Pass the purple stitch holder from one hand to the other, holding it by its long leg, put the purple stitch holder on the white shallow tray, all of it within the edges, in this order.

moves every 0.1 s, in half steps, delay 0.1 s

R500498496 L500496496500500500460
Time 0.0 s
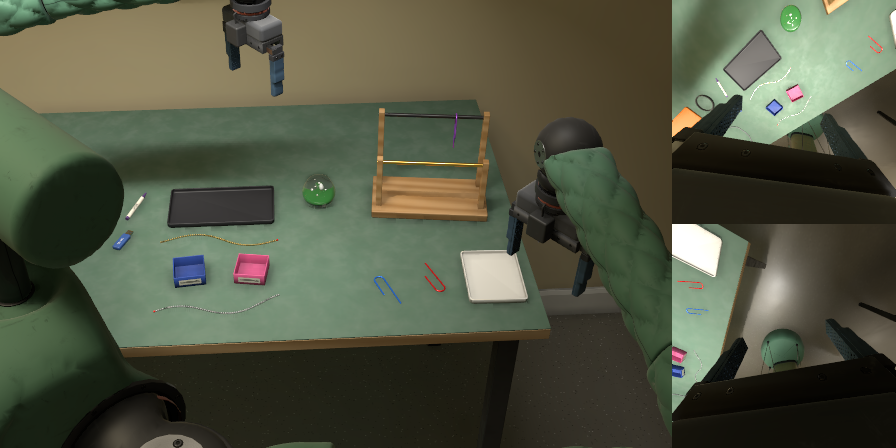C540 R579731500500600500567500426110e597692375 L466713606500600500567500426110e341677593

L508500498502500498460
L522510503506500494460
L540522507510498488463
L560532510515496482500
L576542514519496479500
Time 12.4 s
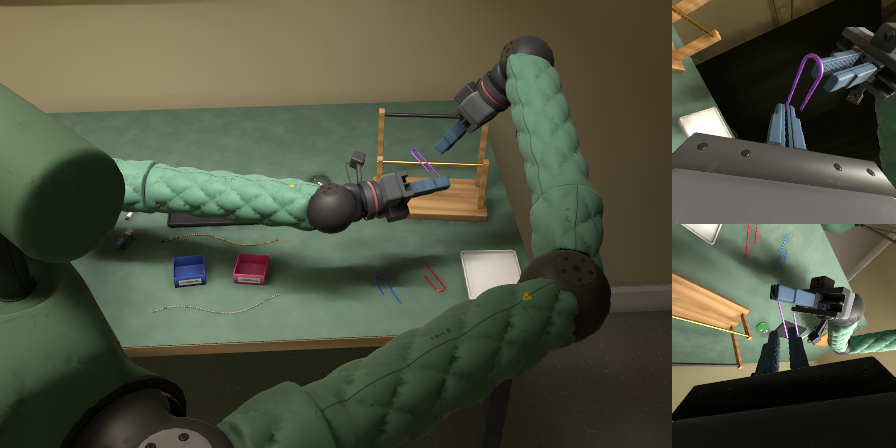C540 R548734584443582505452472417013e571700454 L552748578595497531516418445001e376755586

R486518496
R480528497500502502500e488520512
R476532497
R478528497
R484520498
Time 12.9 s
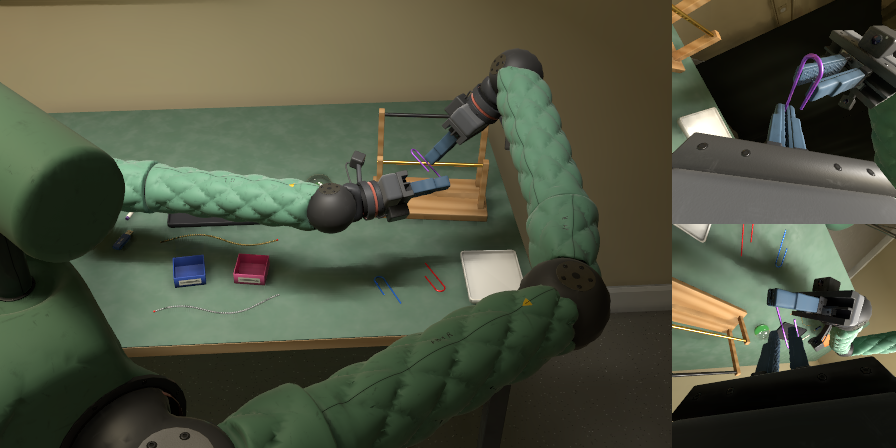C540 R544741584442581506452471417013e571703453 L552748578595497531516418445001e376755586

R490508498
hold
hold
R500496496500500500487
hold
hold
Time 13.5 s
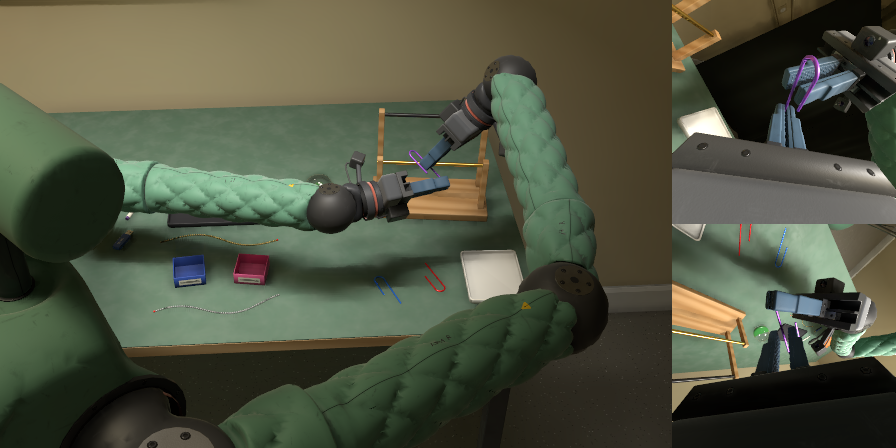C540 R542743584442581506451471417013e571705453 L552748578595497531516418445001e376755586

hold
hold
R498496496500502500500
hold
hold
L500496498500498500529
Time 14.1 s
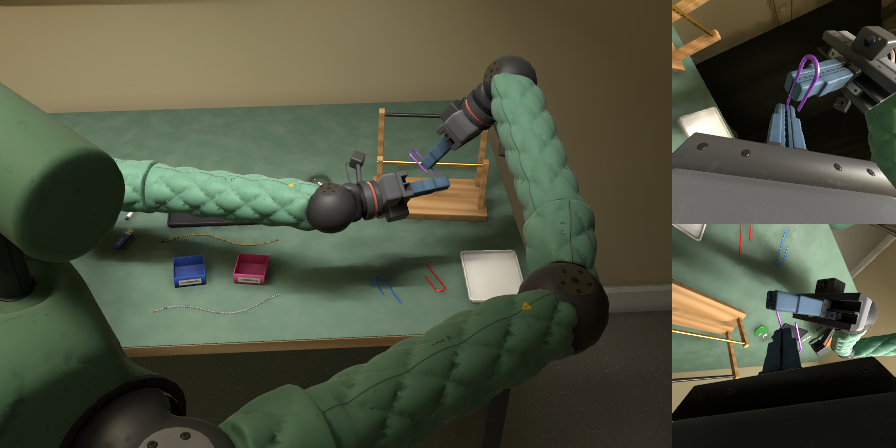C540 R542743584442581506451472417002e571705453 L552748578595497531515418445001e376755586

hold
hold
hold
hold
hold
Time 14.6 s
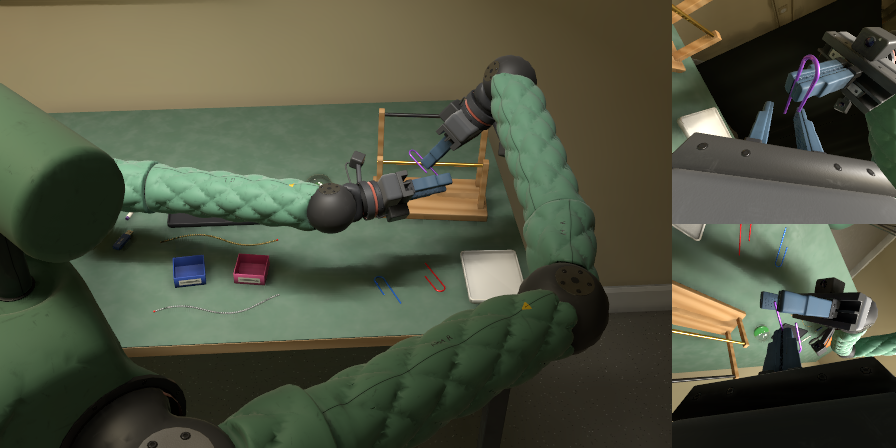C540 R542743584442581506451471418002e571705453 L552748578595497531516418445030e376755586

L492498494
L480498489
L460496487
L443494482e456494501
R504502496500500498500 L434494488500500500510
R512514494498504494500 L438490500
